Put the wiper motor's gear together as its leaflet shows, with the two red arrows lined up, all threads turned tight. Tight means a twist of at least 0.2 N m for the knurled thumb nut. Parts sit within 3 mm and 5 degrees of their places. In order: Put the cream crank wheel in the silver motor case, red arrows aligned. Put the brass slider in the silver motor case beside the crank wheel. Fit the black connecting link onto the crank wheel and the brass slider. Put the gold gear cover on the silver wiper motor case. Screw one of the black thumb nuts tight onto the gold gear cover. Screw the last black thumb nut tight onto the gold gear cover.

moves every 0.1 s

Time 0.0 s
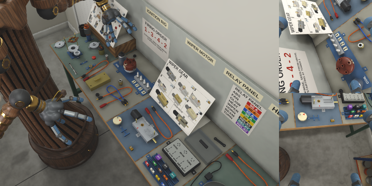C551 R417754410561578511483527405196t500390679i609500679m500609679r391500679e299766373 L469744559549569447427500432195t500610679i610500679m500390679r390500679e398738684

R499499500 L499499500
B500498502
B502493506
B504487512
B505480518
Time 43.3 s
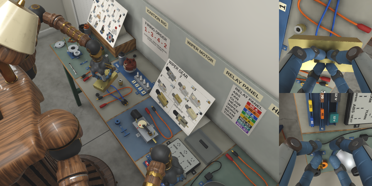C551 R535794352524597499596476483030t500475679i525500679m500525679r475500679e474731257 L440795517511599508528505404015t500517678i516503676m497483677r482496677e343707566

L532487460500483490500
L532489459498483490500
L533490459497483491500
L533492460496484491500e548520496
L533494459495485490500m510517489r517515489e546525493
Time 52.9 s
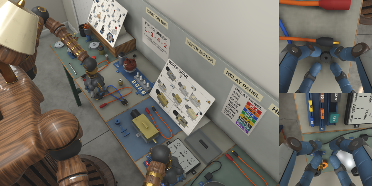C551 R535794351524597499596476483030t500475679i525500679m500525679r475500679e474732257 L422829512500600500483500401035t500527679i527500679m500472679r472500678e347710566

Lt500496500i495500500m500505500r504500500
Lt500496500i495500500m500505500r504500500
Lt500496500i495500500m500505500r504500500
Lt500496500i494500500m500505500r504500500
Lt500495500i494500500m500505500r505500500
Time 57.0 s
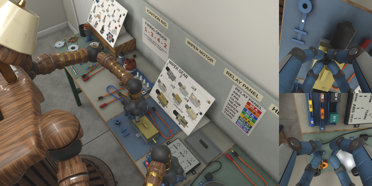C551 R535794351524597499596476483030t500475679i525500679m500525679r475500679e474731257 L490808450500600500482500598018t500519678i518500678m500481678r480500678e424754530

L499500501
hold
hold
L499501500500495500500t500487493i481501489m501518490r519499490
L499502500500490500500t500486492i480501488m501519488r520499488
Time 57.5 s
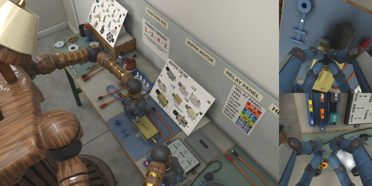C551 R535794351524597499596476483030t500475679i525500679m500525679r475500679e474731257 L490809450501600500479500598018t500519678i518500678m500482678r480500678e424755530

L498503499500489500500m500520488
L498504499500490501500
L499505500500494500500
L499506501500500500500
L499504501500510500500
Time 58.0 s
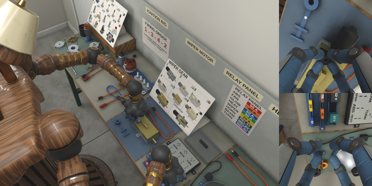C551 R535794351524597499596476483030t500475679i525500679m500525679r475500679e474731257 L490812450500600500466500594018t500519678i518501678m501482678r481500677e424757529

L499501500500521500500i479499488m499519489r519501489
L499500500500534499500
L499500500499544499500
L499500501499548500500
L500500500500548500500
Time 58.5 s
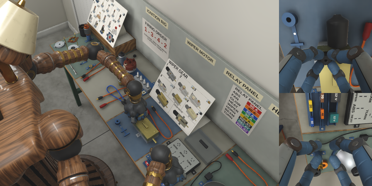C551 R535794352524597499596476483030t500475679i525500679m500525679r475500679e474731257 L490812450500600500532500595017t500519678i517499678m500482678r480501678e425749532

L500500500500547499500e504487503
L500500500499547499500
L500500500499547500500
R499499500 L500500500500547500500
L500500499499547500500
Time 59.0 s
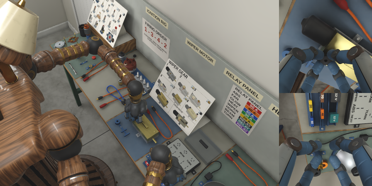C551 R535794351524597499596476483030t500475679i525500679m500525679r475500679e474731257 L490813451499600500591501541018t500518678i518499678m500481678r481500678e428740534

L500500499499547499500i479502487m501520488r519499489
L499500499499547499500
L500500499499547500500e504491499
L500500499499547500500
L499500499499546499500
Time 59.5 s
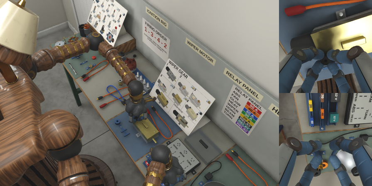C551 R535794351524597499596476483030t500475679i525500679m500525679r475500679e474731257 L491813451499600500584501446018t500518678i517500678m501481678r480499678e430733534

L499500499500546499500
L499500499500547500500
L499500499499547500500
L499500499499547500500e503495498
L499500499499547500500i480501488r520501489
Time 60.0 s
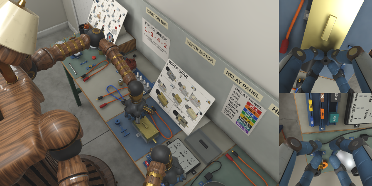C551 R535794351524597499596476483030t500475679i525500679m500525679r475500679e474731257 L491813450499600500518500402017t500518678i517500678m500481678r480500678e431727534

L499500499499547500500
L498500499500547499500
L498500499500547499500
L498500499499546500500
L498500499499546501500
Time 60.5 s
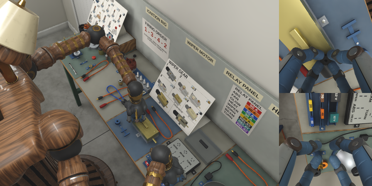C551 R535794351524597499596476483030t500475679i525500679m500525679r475500679e474731257 L491813450500600500427500431017t500518678i517500678m500481678r480500678e433721534

L498500499500547500500e502496499
L498500499500547500500
L498500499500547500500
L498500500499547500500
L498500500499547500500
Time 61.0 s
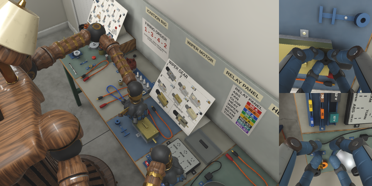C551 R535794351524597499596476483030t500475679i525500679m500525679r475500679e474731257 L490813450500600500401500515017t500518678i517500678m500481678r480501678e433717534

L499500500500544500500
L499500500500538500500
L499500500500528500500
L499500500500514500500
hold
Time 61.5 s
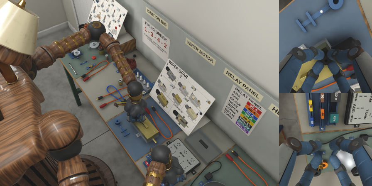C551 R535794351524597499596476483030t500475679i525500679m500525679r475500679e474731257 L490813450500600501427499568018t500519678i517500678m500482678r480501678e434714533

hold
L499500500500501499500t500488493i482500490m501518490r518499490
L499500500500502499500t500494497i492500496m500508496r509499496
L499499500499499500500t500501500i501500500m500499500r500500501
L499498500499494500500r499500500
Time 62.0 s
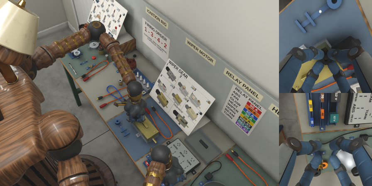C551 R535794351524597499596476483030t500475679i525500679m500525679r475500679e474732257 L490812450500600500428500570020t500520678i518500679m500481678r479501679e434714533

L499498500500486500500e499506501
L499498500500477500500t500501499i501500499m500499499r499500499
L499498500500466500500t500503499i503500499m500497499r497500499
L499498500501457500500t500505500i508500500m500494501r495500500
L499499500501453500500t500505500r494500500
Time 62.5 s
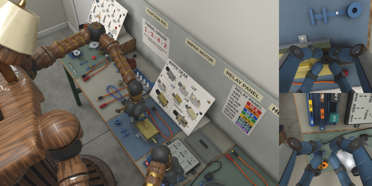C551 R535794351524597499596476483030t500475679i525500679m500525679r475500679e474731257 L490812450500600500405500533025t500523678i521500678m500478677r476500678e434716533

L498500500500453500500t500502501i504500501r497500501
L498500501500453500500r500500501e498511501
L498499501500453500500m500499500
L499499500500453500500
L499499500500453500500
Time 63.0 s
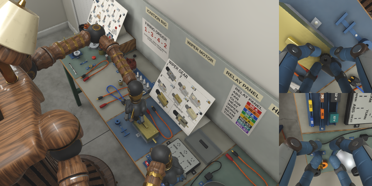C551 R535794351524597499596476483030t500475679i525500679m500525679r475500679e474731257 L490812450499600500422499438033t500526679i527500679m500474679r473500679e433720534

L499500500500453500500e499512499
L499500500501453500500
L499499500501453500500
L498499500500454500500
L498499500500454499500e497512501
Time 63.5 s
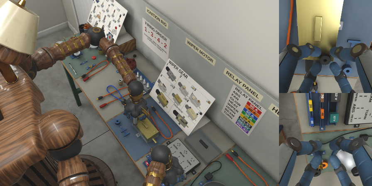C551 R535794351524597499596476483030t500475679i525500679m500525679r475500679e474731257 L491812450498600500501500400033t500526679i527500679m500474679r473500679e432725534

L499500501501453500500
L499500501500453500500
L499499500500453500500
L498499500501453500500e498513499
L499500500501453500500
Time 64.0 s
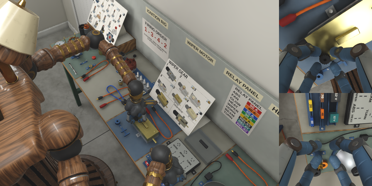C551 R535794351524597499596476483030t500475679i525500679m500525679r475500679e474731257 L491812450499600500580501439033t500526679i527500679m500474679r473500679e430731535

L499500500500453500500
L499499501500453500500
L498499500500453500500
L498499500501454500500e498515497
L498500501501454500500
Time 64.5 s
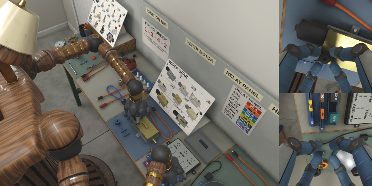C551 R535794351524597499596476483030t500475679i525500679m500525679r475500679e474731257 L491812450500600499597501525033t500526679i527500679m500474679r473500679e428738534

L499500500500453500500
L499500500500453500500
L498500501501453500500
L498501500501453500500
L499500500500453500500e497519494
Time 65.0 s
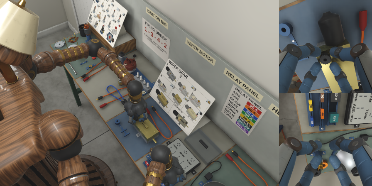C551 R535794351524597499596476483030t500475679i525500679m500525679r475500679e474731257 L491812450500600500539500592033t500526679i527500679m500474679r473500679e426746533

L498501500500455500500t500496500i496500500m500503500r504500500
L498501501500462500500t500495500i495500500m500504500r505500500
L499500500500471500500t500495500i495500500m500505500r506500500
L499500500501482500500t500495500i494500500m500505500r506500500
L499499500500495500500t500495500i494500500m500505500r506500500
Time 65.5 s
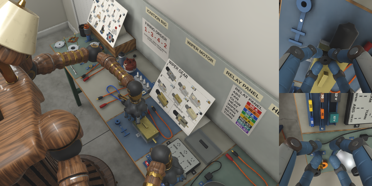C551 R535794351524597499596476483030t500475679i525500679m500525679r475500679e474731257 L491813450500600500476500597023t500521679i521500679m500478679r479500679e425754531

L498499500500510500500t500500499i499500500m500505500r506500500
L499500500500524500500t500497499i496500498m500503499r504500498
L499500500500537500500t500491496i487500493m501511494r512499493
L498500500500546500500t500486493i479501488m501518489r519498488
L499499500499548500500t500484491i476501486m501521487r523498486
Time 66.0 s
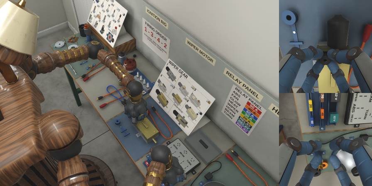C551 R535794351524597499596476483030t500475679i525500679m500525679r475500679e474731257 L491813450500600500519500598019t500519679i520499679m499481679r482501679e426748532

L499499500499547500500e504487502
L499499500500547499500i477502486
L499499500500547499500
L499499500499547500500
L499499500499546500500
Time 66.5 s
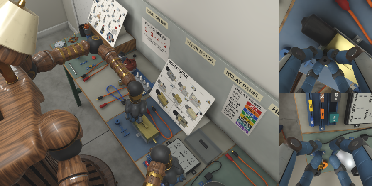C551 R535794351524597499596476483030t500475679i525500679m500525679r475500679e474731257 L491813450499600500593501537017t500518679i519499679m499481679r482501679e428739534

L499499500500546499500
L499499500500547499500e504488500
L499499500499547500500t500486492i477503487m502522487
L499499500499547500500
L499499500500547500500
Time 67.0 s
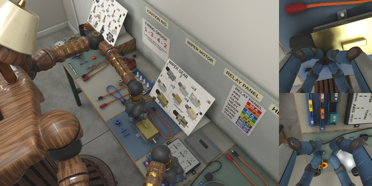C551 R535794351524597499596476483030t500475679i525500679m500525679r475500679e474731257 L490813450499600499586501450017t500518679i519499679m500481679r482500679e430732535

L499499500500547499500e504492498
L499499500499546499500
L499498500499546500500
L499499499500547500500
L499499499500547500500i477504487m503522487r522498486
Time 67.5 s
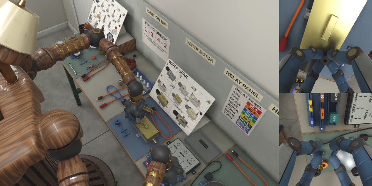C551 R535794351524597499596476483030t500475679i525500679m500525679r475500679e474731257 L490813450499600500514500401017t500518678i519499679m499481679r482500679e432725534

L499498499499547500500
L499499499499547500500e502495499
L499499499499547499500
L499498499499547499500
L499499499500547500500
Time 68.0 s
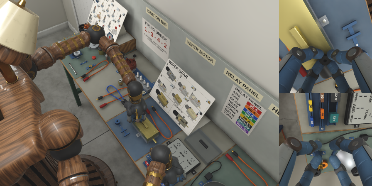C551 R535794351524597499596476483030t500475679i525500679m500525679r475500679e474731257 L490813450500600500430500428017t500518679i519500679m500481679r482500679e432721534

L499499499500547500500
L499498499500546500500
L499499499499546500500e503496497
L499499499499547500500
L499498499500547500500
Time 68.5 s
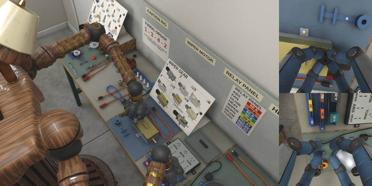C551 R535794351524597499596476483030t500475679i525500679m500525679r475500679e474731257 L490813451499600500401499510017t500518679i519500679m500481679r482500679e433716534

L499499499500547500500
L499499499499544500500e502498498
L498498499499537499500
L498498499500525499500
L498499499500512500500
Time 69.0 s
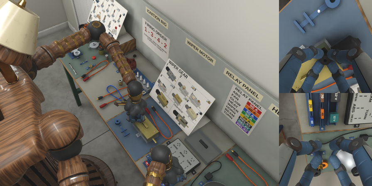C551 R535794351524597499596476483030t500475679i525500679m500525679r475500679e474731257 L491813451500600500433500574017t500518679i519500679m500481678r482500679e434713533

L498499499500503500500
hold
hold
L498498499500501500500t500492496i487502493m501512493r512499493
L498498499500502500500t500499500i499500500m500501500r501500500
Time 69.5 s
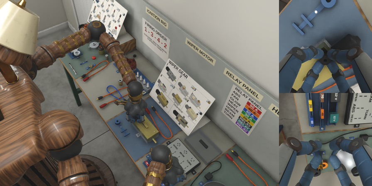C551 R535794351524597499596476483030t500475679i525500679m500525679r475500679e474731257 L491813451500600500436500577018t500519679i519500679m500481679r482501679e434713533

L498497499500499500500t500501500i501500500m500499500r499500500
L498497499500494500500m501500500r501500500
L498497499500485500500t500500499m501500499r501500499
L498497500500476500500t500500499i501500499m500499499r500500499
L498498500500466500500t500506499i507500499m500493499r494500498
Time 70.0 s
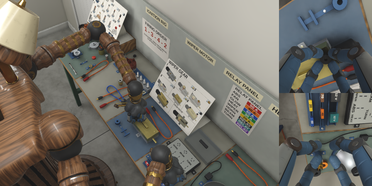C551 R535794351524597499596476483030t500475679i525500679m500525679r475500679e474731257 L490812450500600500417499556024t500522679i521500679m501479678r478500680e434713533

L499499500500458500500t500507499i506500500m499492500r493500498e498509502
L499499500500455500500m500494500r493500498
L499500501500454500500t500501500m500498501r497500500
L499500500501454500500r500500501
L498499500501454500500
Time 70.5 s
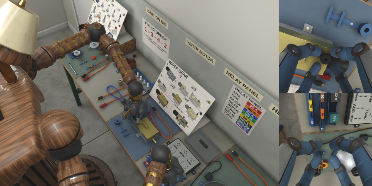C551 R535794351524597499596476483030t500475679i525500679m500525679r475500679e474731257 L490812450499600501404499472036t500527679i527500679m500472679r472500679e434717533

L498499500500454500500m500501500e498511501
L499500500500454500500r501500500
L499500500500454500500
L499499500500454500500
L499499500500454500500
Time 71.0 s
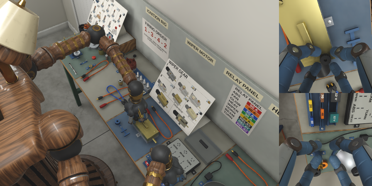C551 R535794351524597499596476483030t500475679i525500679m500525679r475500679e474731257 L491812450499600500461499408035t500527679i527500679m500473679r473500679e433721534

L499499500501453500500e499510500
L498499500501452500500
L498499500500452500500
L499499501500452499500e497513500
L499500501501452500500
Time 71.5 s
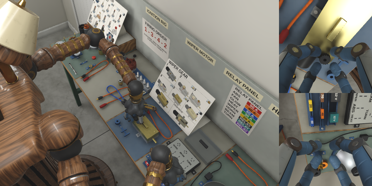C551 R535794351524597499596476483030t500475679i525500679m500525679r475500679e474731257 L491812450499600499551500414035t500527679i527500679m500473679r473500679e431727535

L499500500501453500500
L499499500500453500500
L498499500500452500500
L498500500501452500500
L499499500501452500500e498515498
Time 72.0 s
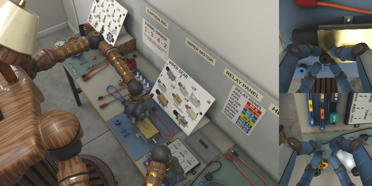C551 R535794351524597499596476483030t500475679i525500679m500525679r475500679e474731257 L491812450499600500599501489035t500527679i527500679m500473679r473500679e430732535

L499499501500452500500
L498500501500453500500
L498499500501453500500
L498500500501452500500
L499500500500452500500e497518496
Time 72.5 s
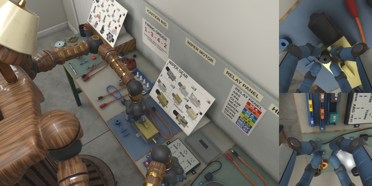C551 R535794351524597499596476483030t500475679i525500679m500525679r475500679e474731257 L491812450500600500569500573035t500527679i527500679m500473679r473500679e428740534

L499500500500452500500
L498501501501452500500
L498501501501453500500t500499500i498500500m500502500r501500500
L498501500500458500500t500496500i494500500m500505500r505500500
L499501500500466500500t500496500m500505500
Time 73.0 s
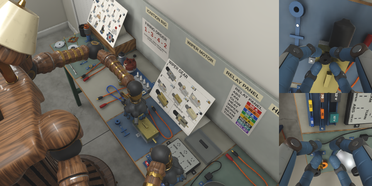C551 R535794351524597499596476483030t500475679i525500679m500525679r475500679e474731257 L490813450500600500490500599029t500525679i523500679m500476679r475500679e425749532

L499500500500478500500t500496500i494500499m500505500r505500500
L499499500500490500500t500496500i494500499m500505500r505500500
L498499500500504500500t500496500i499499499m500506500r505500500
L499499500500518500500t500500501i498499499m500502499r501500499
L499500500500531500500t500496497i490499495m500509495r508500495
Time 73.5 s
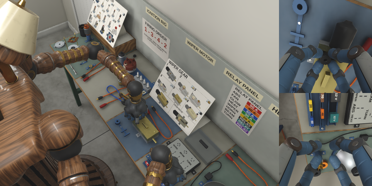C551 R535794351524597499596476483030t500475679i525500679m500525679r475500679e474731257 L491813450500600500494500600022t500522679i521500679m500480680r480500679e425750532

L499500500500542500500t500490494i482500491m501516490r516499491
L499499501500546499500t500485491i476501486m501521487r520499488
L499498501499546499500i477502487m502520488e503487503
L499498501499547500500t500487493i478503487
L500498500500547500500
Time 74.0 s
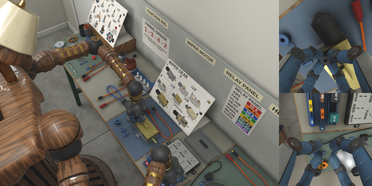C551 R535794351524597499596476483030t500475679i525500679m500525679r475500679e474732257 L490813450499600499574501568018t500519678i519499679m499482678r482501678e427742534

L500498500500547499500t500488493m503520488r519498489
L500498500499547499500i478504487
L500498500499546499500
L500498500500546499500e504490499
L500498499500547499500
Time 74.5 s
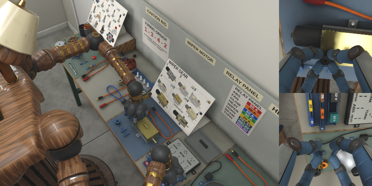C551 R535794351524597499596476483030t500475679i525500679m500525679r475500679e474731257 L490813450499600500599501484018t500519677i519499679m499482678r482500678e429734534

L500498499499547500500
L500498499499547500500
L500498499499547499500i478505487m503520488
L500498499499547499500
L500498499499547500500
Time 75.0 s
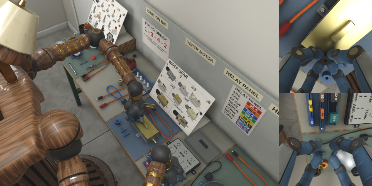C551 R535794351524597499596476483030t500475679i525500679m500525679r475500679e474731257 L490813451499600500548501412018t500519677i519500678m499482678r482500678e431727534

L500498499499547500500e503495498
L499498498499547499500
L499498498499547499500
L499498498499547500500i478506487m504520488r519498489
L499498498499547500500
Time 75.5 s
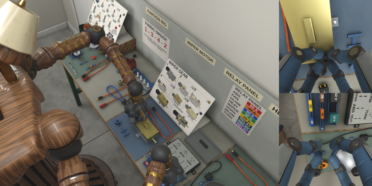C551 R535794351524597499596476483030t500475679i525500679m500525679r475500679e474731257 L490814451499600500461500408018t500519678i519500678m500482678r482500678e432722534

L499498498499547500500
L499498498499547500500
L498498498500547500500
L498498498500547500500e502496499
L498498498499547500500
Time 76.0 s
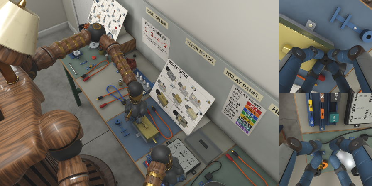C551 R535794351524597499596476483030t500475679i525500679m500525679r475500679e474732257 L491814451500600501403500474018t500520678i519500678m500482678r482500678e434717533

L498498499499547500500
L498498499500547500500
L498498499500546500500
L498498499500546500500
L498498499500540500500
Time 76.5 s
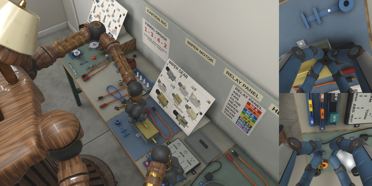C551 R535794351524597499596476483030t500475679i525500679m500525679r475500679e474732257 L491814450500600500414500552018t500520678i519501678m500482678r482500678e434714533

L498498500500532500500
L498498500500519500500
Lt500487492i478506487m504519489
hold
L498498500500500500500
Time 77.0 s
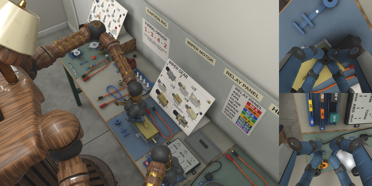C551 R535794351524597499596476483030t500475679i525500679m500525679r475500679e474732257 L491814450500600500434500576018t500520678i519501678m500482678r482500678e434712533

hold
hold
L498498500500501500500t500489494i482504490m503515492r515499492
L498497500500502500500t500496498i493502497m501506497r506500497
L498497500500499500500t500501500i501500500m500499500r499500500
L498496500500494500500i500500499m500500499r500499500
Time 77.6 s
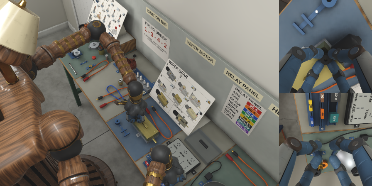C551 R535794351524597499596476483030t500475679i525500679m500525679r475500679e474732257 L491813450500600500435500576020t500521678i520501679m500481679r480501678e434712533

L498496500501486500500i500500499m500500499r500500499
L498497500501476500500t500501499i501500499m500499499r500500499
L498498500500466500500t500504500i504500500m500497500r497501499e498508502
L498499500500458500500t500504500i504500500m500496500r497501499
L498500501500455500500t500502500m500497500
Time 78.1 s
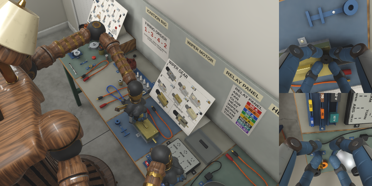C551 R535794351524597499596476483030t500475679i525500679m500525679r475500679e474731257 L490812450499600500406499533028t500525678i523501678m500478678r477500678e434714533

L499500500500454500500i503500500m500497500r498500500
L499499500500454500500i502499500m500497500r498500501
L499499500501454500500t500501501m500498501
L499499500501454500500m500498501e500511499
L499499500500454500500r499500501
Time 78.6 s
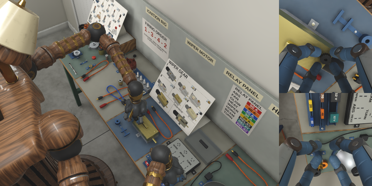C551 R535794351524597499596476483030t500475679i525500679m500525679r475500679e474731257 L491812450499600501415499448033t500526679i526500678m500474679r474500678e433718533

L498500500500454500500
L499499500500454499500
L499499500500454500500
L499499500500453500500
L499500500501452500500
